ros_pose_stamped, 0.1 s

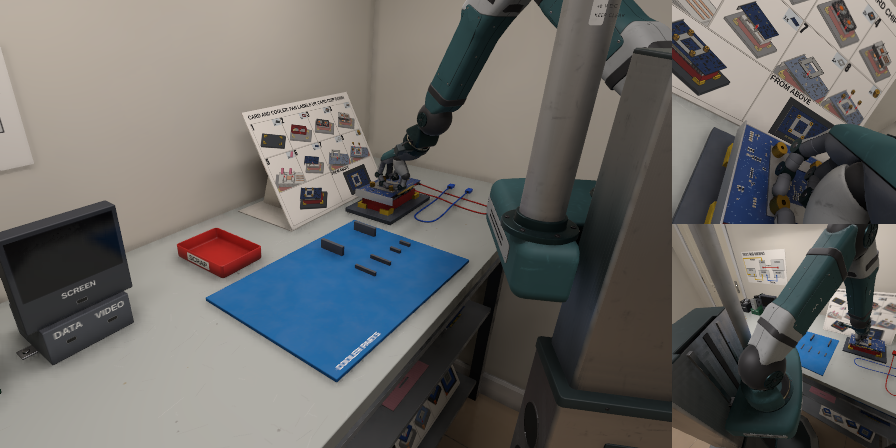R 494 371 67, 1 1 -100, 78 63 1, 0, tips 11 35 107, 24 55 109, 7 44 70. Base. Camera -591 344 478, 89 14 -43, 16 -99 2
pose: {position: {x: 0.4940, y: 0.3710, z: 0.0675}, orientation: {x: 0.430, y: 0.903, z: 0.004, w: 0.002}}
gripper: {position: 0.0000}
thumb: {thumb_x: 0.0113, thumb_y: 0.0351, thumb_z: 0.1072}
index: {index_x: 0.0240, index_y: 0.0554, index_z: 0.1093}
middle: {middle_x: 0.0065, middle_y: 0.0441, middle_z: 0.0702}
base: {forward: 0.0000, left: 0.0000, turn_left: 0.000}

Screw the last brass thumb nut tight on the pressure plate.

pose: {position: {x: 0.4940, y: 0.3712, z: 0.0663}, orientation: {x: 0.430, y: 0.903, z: 0.004, w: 0.002}}
thumb: {thumb_x: 0.0183, thumb_y: 0.0391, thumb_z: 0.1042}
index: {index_x: 0.0206, index_y: 0.0508, index_z: 0.1063}
middle: {middle_x: 0.0065, middle_y: 0.0441, middle_z: 0.0695}
